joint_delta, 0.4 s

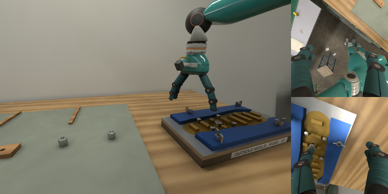R joints 46 104 -46 106 100 -74 24, 374 -490 927, 0 0 -100, 99 -10 0, 126, tips 0 -75 145, 12 74 146, -12 74 146. L joints 170 87 -118 93 -48 116 -52, 327 330 1317, 0 0 -100, 0 -100 0, 126, tips 0 75 145, 12 -74 147, -12 -74 147. Torso joints 469. Base. Head -46 16. Camera 173 -67 1066, 67 -69 -28, -72 -70 0

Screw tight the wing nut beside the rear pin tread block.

R500500500500500500500456t500527507i500475505m500475505 B500500500
